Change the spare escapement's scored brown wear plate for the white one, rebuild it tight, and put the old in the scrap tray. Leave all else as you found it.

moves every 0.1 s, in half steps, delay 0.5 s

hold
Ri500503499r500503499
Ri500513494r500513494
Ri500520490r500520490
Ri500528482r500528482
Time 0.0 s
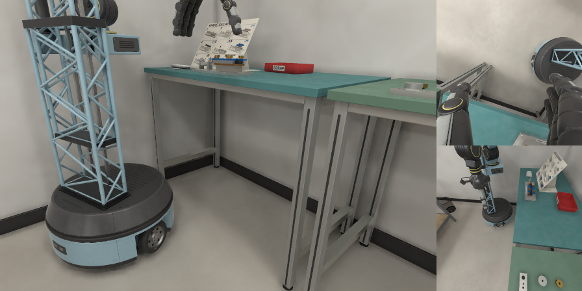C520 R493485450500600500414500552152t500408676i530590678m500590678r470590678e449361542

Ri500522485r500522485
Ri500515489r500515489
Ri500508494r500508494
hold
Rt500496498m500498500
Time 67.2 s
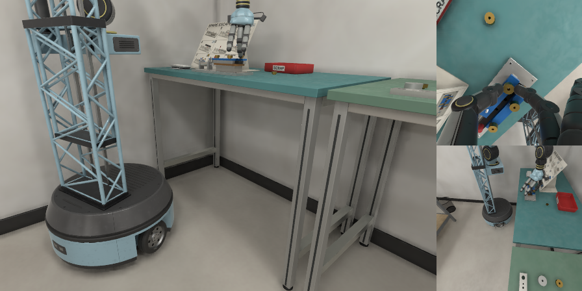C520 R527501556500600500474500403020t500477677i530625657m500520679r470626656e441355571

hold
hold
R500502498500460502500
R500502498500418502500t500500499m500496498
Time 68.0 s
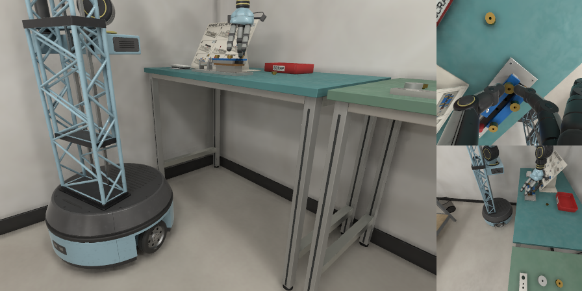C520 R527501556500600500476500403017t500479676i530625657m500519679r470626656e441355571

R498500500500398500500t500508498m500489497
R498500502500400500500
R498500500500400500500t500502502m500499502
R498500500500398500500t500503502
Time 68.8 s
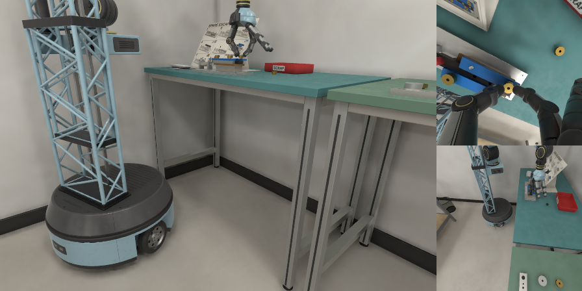C520 R527501556500600500594500465016t500478675i530625657m500517678r470626656e441354556

R500504500500400500500
R500506498500398500500
R498504500500398500500
R498504498500400502500e504512452
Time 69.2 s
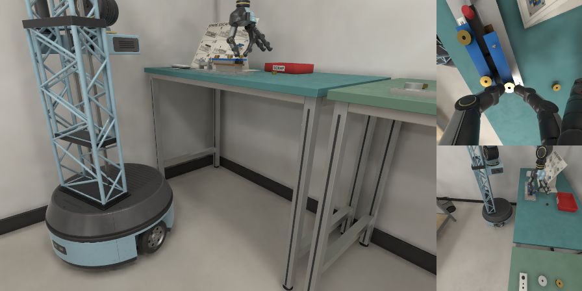C520 R527500556500600499589500545017t500479678i530625657m500519680r470626656e441355546

R498504498500400500500t500500499m500496497
R498504498500400500500t500499499m500495496
R498504498500398500500m500493495
R498502498498398500500m500490495
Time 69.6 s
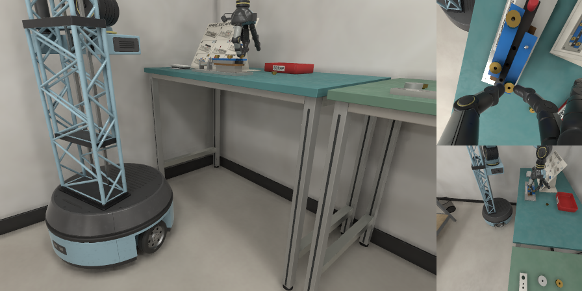C520 R527500556501600500544500590016t500479676i530625657m500519679r470626656e441356540

R498500498500400500500t500501500m500488496e504518448
R498502498500400500500m500487498
R500502496500400500500
R502504496500428500500m500501502
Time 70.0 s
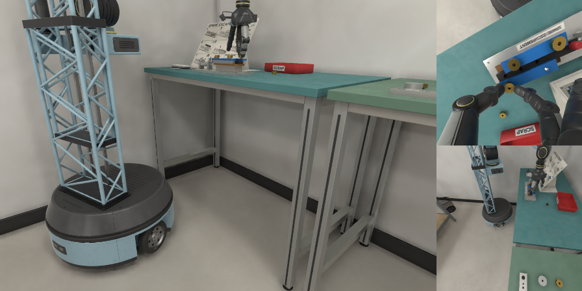C520 R527501556500600500473500596017t500479676i530625657m500519678r470626656e441358530

R504504496500468500500t500503500m500503503
Rm500505503
Rm500504503
Rt500500501i500500499m500500499r500499501
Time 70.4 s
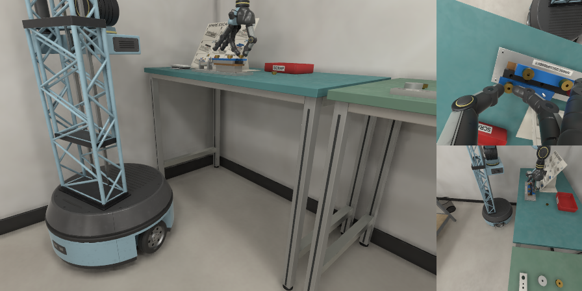C520 R526500556500600500415500553014t500478676i530625657m500515677r470626656e442361520

Rt500496500m500502498
Rt500491500i500501499m500505497
Rt500490500i500505496m500506498
Rt500493500i500505496
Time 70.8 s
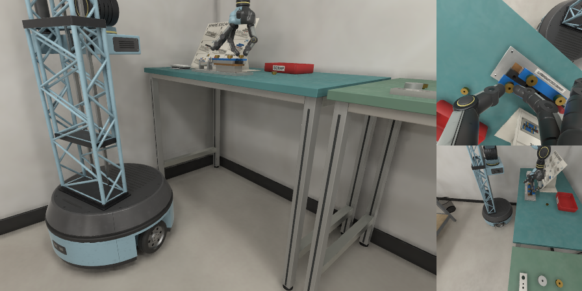C520 R527500556500600500405500531016t500480676i530625657m500519680r470626656e442363516

R498498502500510500500t500498500i500503497m500502500
R498496502500524500500m500500501
R500494502500550500500m500499501
R500494500500578500500t500501500
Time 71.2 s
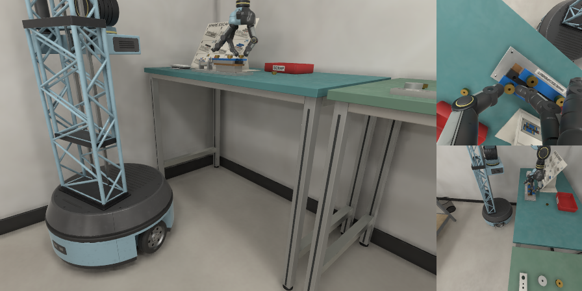C520 R527501556500600500405500532024t500476676i530621660m500523678r470625656e442363516

R500496500500594500500i500503497e494482542
R500498500500598500500
R500500500500598500500
R500498500500598500500
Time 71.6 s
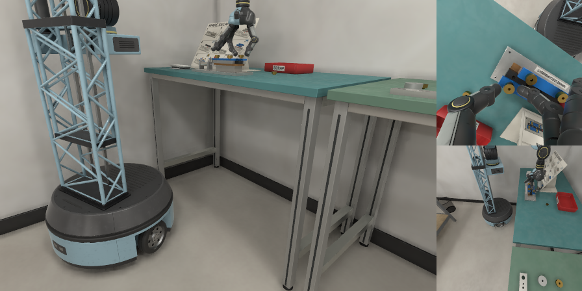C520 R527500556500600500410500543032t500472676i530623659m500526678r470625657e442363517

R498498502500598500500i500504496
R500500500500598500500e501490538
R500502500500598502500
R500500500500598502500
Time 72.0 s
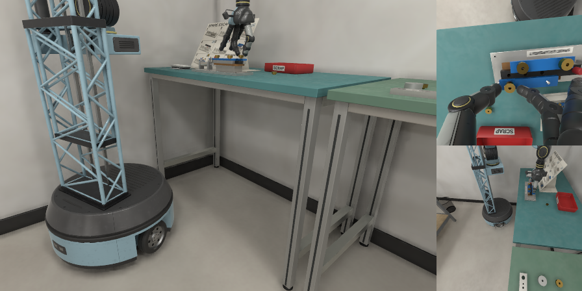C520 R527500556500600500456500590030t500472676i530622659m500525678r470625657e441359526

R500498502500598500500
R500498502500598500500
R500500500500598500500
R500502500500598500500e499496532
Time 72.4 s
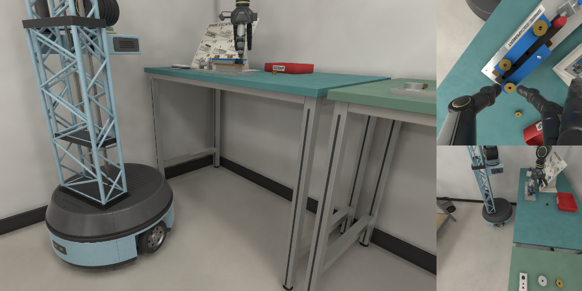C520 R527500556500600500535500594030t500472676i530622659m500525678r470625657e441356537

R498500500500598500500
R498498498500598500500
R500500500500598500500
R500500502500598500500
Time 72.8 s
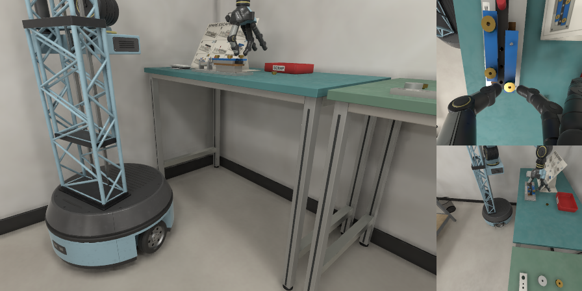C520 R527499556500600500583500555030t500472676i530622659m500525678r470625657e441355543

R500500500500598500500
R500500500500598500500
R500500500500598500500e501502532
R500500502500598500500
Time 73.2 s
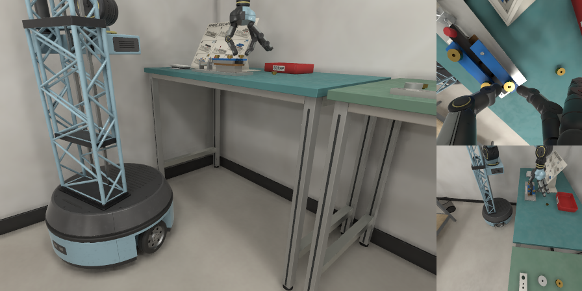C520 R527500556500600500597500478030t500472676i530622659m500525678r470625657e440354553

R500500500500598500500
R500500502500596500500
R500500500500596500500
R500502500500598500500e503506534
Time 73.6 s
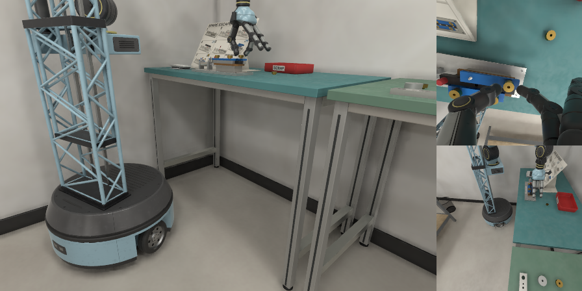C520 R527500556500600500565500424030t500472676i530622659m500525678r470625657e440354559

R500508500500598502500
R500510500500590502500
R500508500498554500500
hold
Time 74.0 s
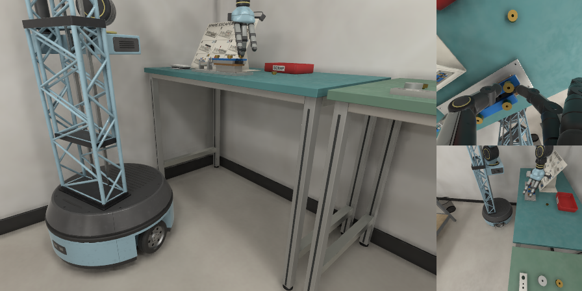C520 R527500556500600501500501400030t500472676i530622659m500525678r470625657e440354566

R500500500500502500500
R500500500500500500500
R500500500
Rt500507500i500505495m500491500r500501499
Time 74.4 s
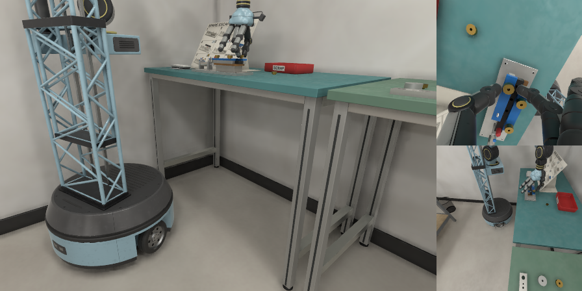C520 R527501556500600501438500421030t500472676i530622659m500525678r470625657e442356574

hold
hold
Rt500505500m500495500
Rt500508499m500492498
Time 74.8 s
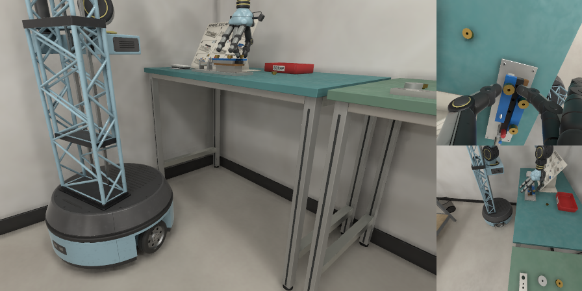C520 R527501556500600500436500423030t500472676i530622659m500525678r470625657e442356575

Rt500510498m500489497
Rt500512496m500487495
Rt500513495m500484494
Rt500514494m500482493
Rt500515493m500480492
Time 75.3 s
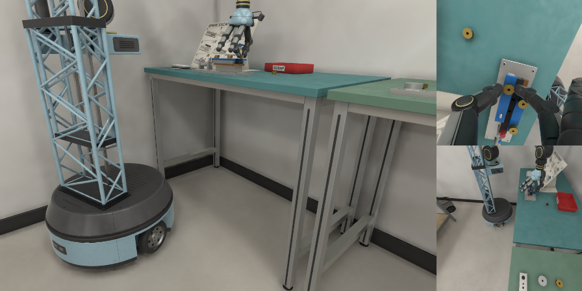C520 R527501556500600500436500423020t500477677i530623659m500520679r470626656e441356575

hold
hold
hold
R498500498500460500500
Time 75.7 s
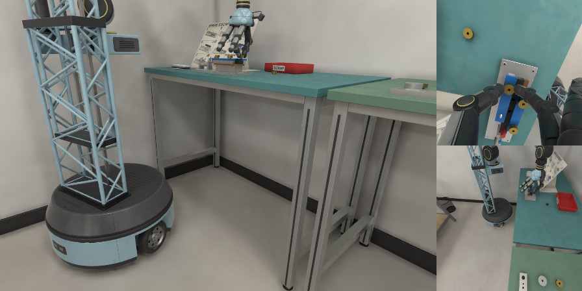C520 R527501556500600500436500423018t500478677i530623659m500520679r470626656e441356575

R498500500500420500500
R498500498500400500500
R500500498500398500500e500494454
R500500498500398500500
R498500498500400500500
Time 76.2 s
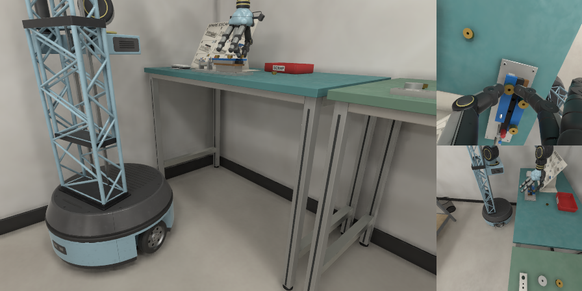C520 R527501556500600500438500422018t500478676i530623659m500519679r470626656e441356574

R498500498500400500500
R500500498500400500500
R500500498500400500500
R500500498500400500500e500500456
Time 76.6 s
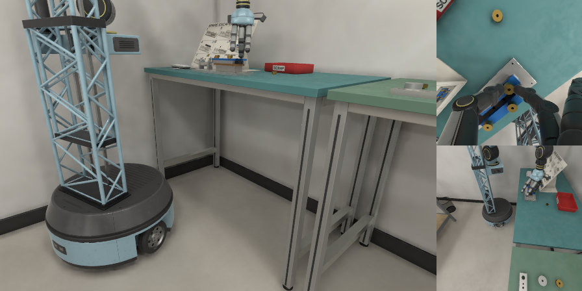C520 R527501556500600500494500400017t500479675i530623659m500519679r470626656e441355568

R500500498500398500500
R500500498500398500500
R500500500500400500500
R500500500500400500500
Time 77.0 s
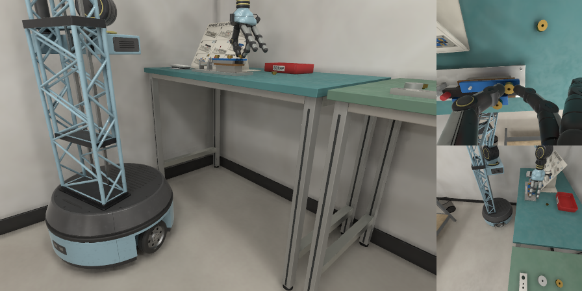C520 R527501556500600500562500421017t500479675i530623659m500519679r470626656e441355560

R500500500500400500500
R500500500500400500500e500504454
R500500498500400500500
R500502498500400500500
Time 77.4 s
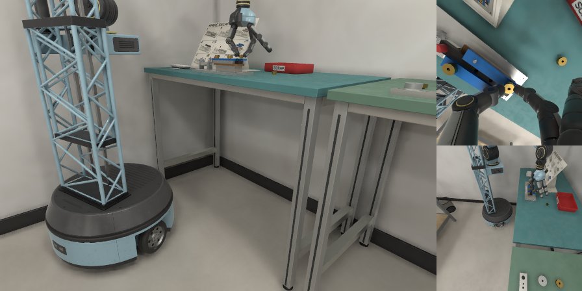C520 R527501556500600500600500492016t500479675i530623659m500519679r470626656e441355550

R500502500500400500500t500498502m500496499
R500500500502400500500t500497503m500493497
R500502500502402500500t500496504m500491496
R498502500500402500500t500497503m500487495
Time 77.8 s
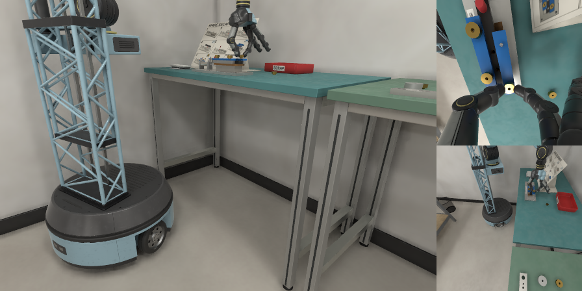C520 R527501556500600499585501552016t500480675i530623659m500519679r470626656e441355544

R498502500500400500500t500500501m500485494e502512452
R498500498500400500500t500504499m500484494
R498500496500402500500
R500500496500402500500
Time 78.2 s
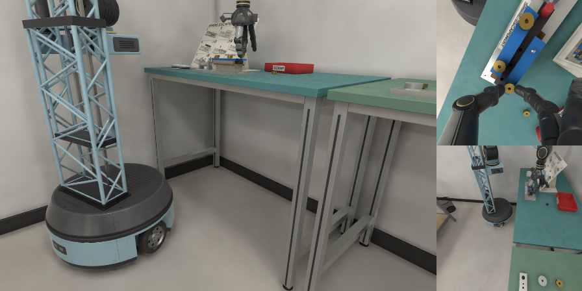C520 R527501556500600500528500596018t500479676i530623659m500520679r470626656e442357536

R500500496500400498500t500507495m500498500e502522446
R500500496500418498500t500510492
R502500496500458500500t500510491m500497500
R500500500t500511491m500493499
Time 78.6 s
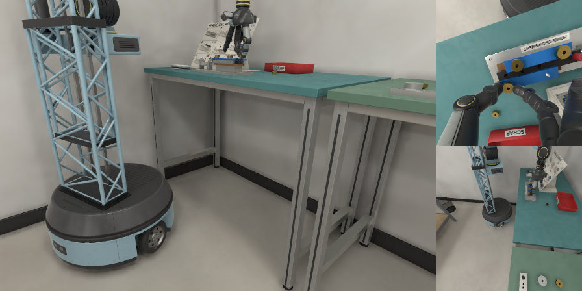C520 R527501557500600500458500591019t500475679i530623659m500518678r470626656e442359527

R500502500500500500500t500508495m500489497
Rt500503501m500486495
Rt500499503i500502498m500493498
Rt500497501i500501500m500501500
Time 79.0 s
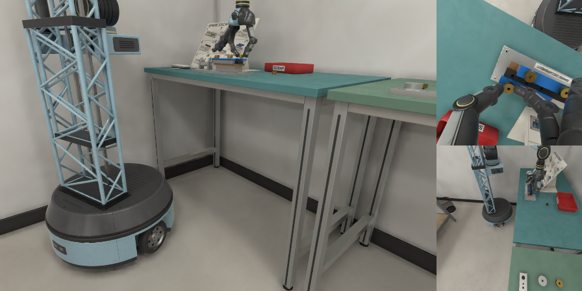C520 R527501556500600500408500540017t500480675i530623659m500520679r470626656e443363516

Rm500502500
R502504500t500496500i500501499m500502500
R500502500500506500500t500495501i500500501m500502500
R500498500500520500500i500498502m500502500
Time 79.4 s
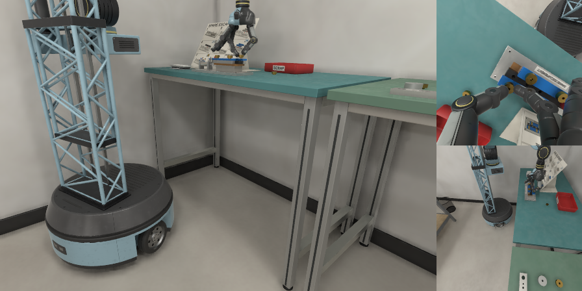C520 R527500556500600500408500539008t500487670i530623659m500519679r470626656e442363516

R500496500500542500500t500493502i500499501m500504500
R500496502500570500500m500503500
R500498500500592502500t500494502i500503498m500503499
R500498500500600502500t500494503i500503497m500502499r500499501
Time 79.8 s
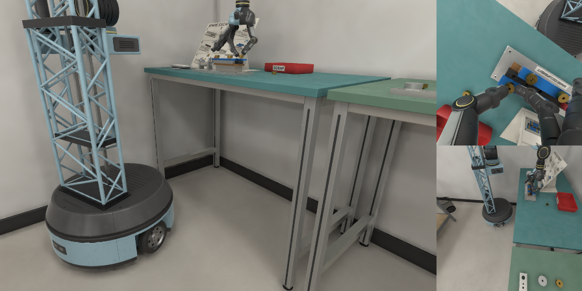C520 R527501556500600500408500539011t500486669i530623659m500521680r470626656e442363516

R500498500500600500500t500494504
R500498500500600500500i500502498e496486540
R498500502500600500500m500500499
R500500500500598500500t500499501
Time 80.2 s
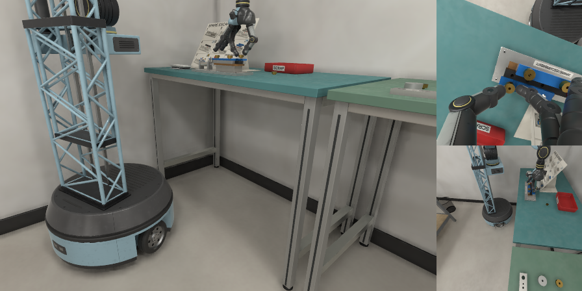C520 R527500556500600500429500570022t500480671i530621660m500525680r470626656e442360523

R500500502500598500500
R500500500500600500500
R500500500500600500500
R500500500500598500500e499494534
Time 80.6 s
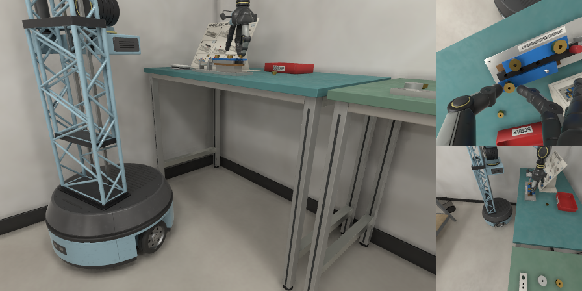C520 R527500556500600500495500600029t500473675i530624657m500526679r470625656e441357532

R498506500500598500500
R500516498500596500500
R500516502500574500500
R500508502500536500500
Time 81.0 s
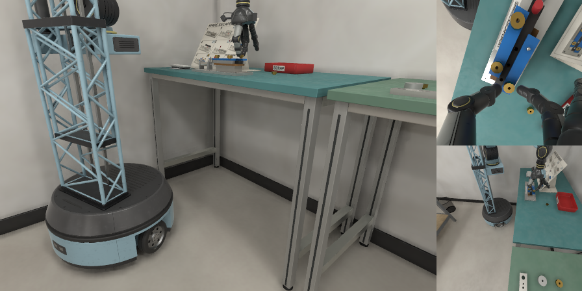C520 R527500556500600500555500583030t500473675i530624657m500526678r470625657e441356539

R498500498500510500500
R498500500t500499501
hold
Rt500504501i500502498m500491501r500501499
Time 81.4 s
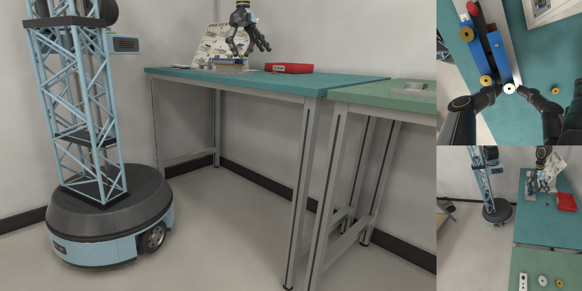C520 R527502556500600500598500519030t500473675i530624657m500526678r470625657e442355548

Rt500507501
Rt500510500m500492500
Rt500506500m500493499
Rt500505499m500489497
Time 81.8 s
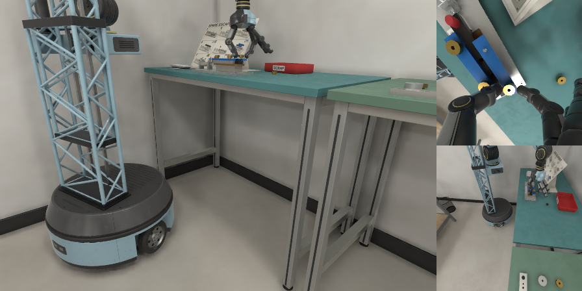C520 R527502556500600500599500510029t500474676i530624657m500526678r470625657e442355549

Rt500504497m500485495
Rt500503496m500482494
Rt500503495m500480492
Rt500504495m500480492
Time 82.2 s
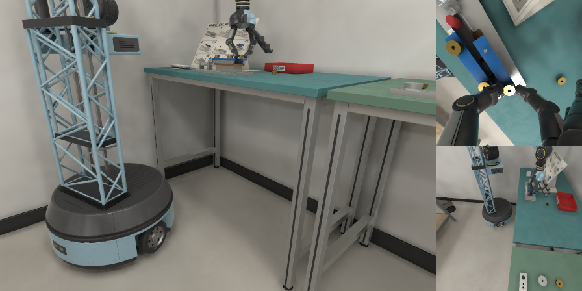C520 R527502556500600500599500510020t500478677i530626655m500521679r470626656e442355549

Rt500506496m500480492
hold
Rt500504503m500497499
Rt500506504m500496498
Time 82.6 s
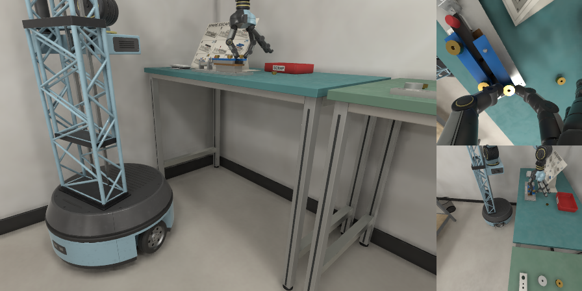C520 R527502556500600500599500511020t500476676i530626655m500519679r470626656e442355549

R496498500500482502500t500508505m500495498
R498500500500448500500t500509503m500492496
R500500500500422500500t500508500m500488495
R500500498500414500500t500507496m500485495e502506460
R500500498500414500500t500501494m500482494
R500500498500414500500t500492494m500481493
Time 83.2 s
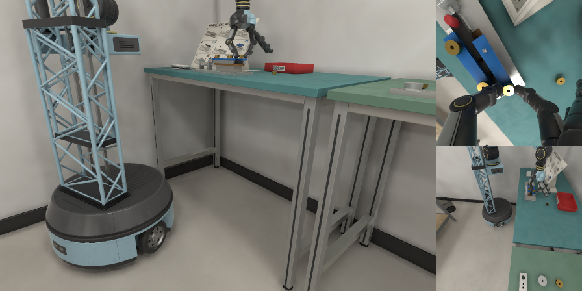C520 R527502556500600500599500511020t500476676i530626655m500519679r470626656e442355549

R498500498500414500500
R496500496500414500500t500502499m500498500
R494498492500414500500t500505500m500499500e498508456
R496498492500414500500t500505501e498510456
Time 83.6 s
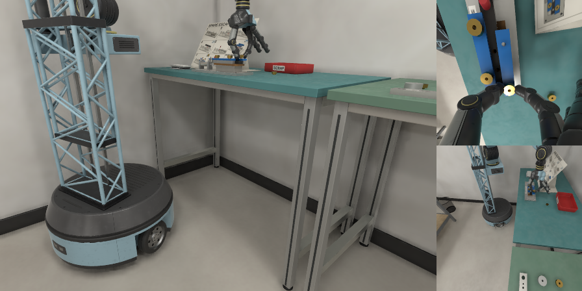C520 R527502556500600500583500555018t500478680i530626655m500520679r470626656e442356543

R496500494500432500500m500493498e499508466
R492502498498466502500m500485495
Rm500482493
hold
